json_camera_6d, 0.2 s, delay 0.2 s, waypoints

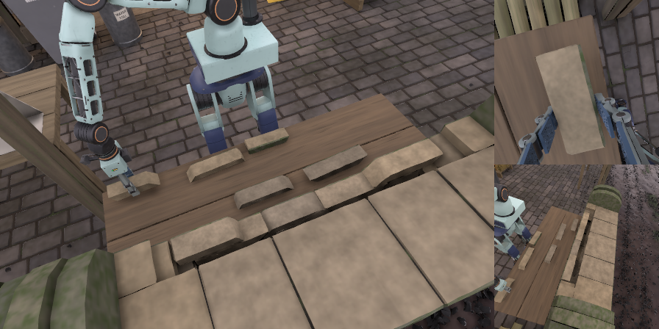R -414 70 1049, 9 58 81, -38 -73 57, 59. Base. Camera 919, -10 -57 -81
{"arm": {"position": [-0.414, 0.070, 1.049], "rotation": [-0.919, 0.363, -0.154, -0.383, -0.730, 0.566], "gripper": 0.059}, "base": [0.000, 0.000, 0.000]}

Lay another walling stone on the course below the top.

{"arm": {"position": [-0.407, 0.047, 1.005], "rotation": [-0.922, 0.357, -0.148, -0.375, -0.732, 0.568], "gripper": 0.045}, "base": [0.000, 0.000, 0.000]}
